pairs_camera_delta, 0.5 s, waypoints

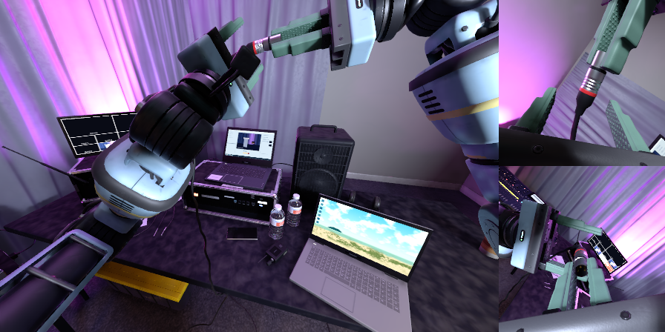R 49 -199 286, -94 5 35, 2 -98 19, 16. L -5 -204 312, 41 -78 47, 47 62 63, 66. Head 14 26. Camera 696, 0 -90 -44

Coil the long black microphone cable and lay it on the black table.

R: position x=+29 y=+7 z=-24 rotation rx=-54.1 ry=+2.8 rz=+19.7 grip=-16 | L: position x=+10 y=-4 z=-6 rotation rx=-6.1 ry=+1.9 rz=-12.5 | head pan=+0.0 tilt=+0.2
